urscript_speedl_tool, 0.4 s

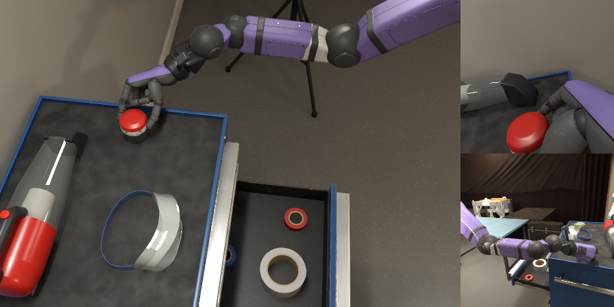R -214 842 621, -25 57 -78, -96 -2 29, 31, tips 18 10 123, 15 80 123, 7 32 70, -8 29 64, -17 31 56. Camera 1848, 0 85 53, 100 0 0

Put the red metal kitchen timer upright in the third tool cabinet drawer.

speedl(in_tool([0.001, 0.001, -0.002, 0.21, -0.01, -0.15]), a=5)
rq_move(212)
set_thumb([0.000, 0.000, 0.000])
set_index([0.000, 0.000, 0.000])
set_middle([0.000, 0.000, 0.000])
set_ring([0.000, 0.000, 0.000])
set_little([0.000, 0.000, 0.000])
